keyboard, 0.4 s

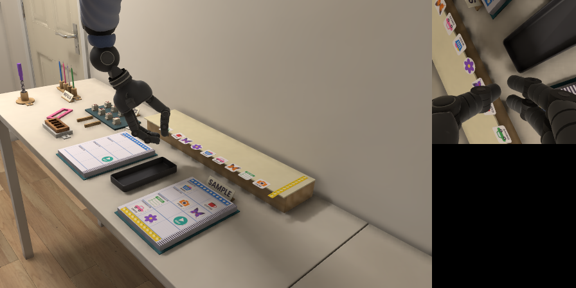R -144 492 1045, 53 85 7, -84 53 -10, 7, tips 0 -16 177, 15 14 178, -15 14 179. Camera 530, 2 44 90, 100 -5 0

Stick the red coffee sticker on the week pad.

> d4 r4 w7 k1 q1 j1 z2 thumb 0 -3 0 index 0 2 0 middle 0 2 0
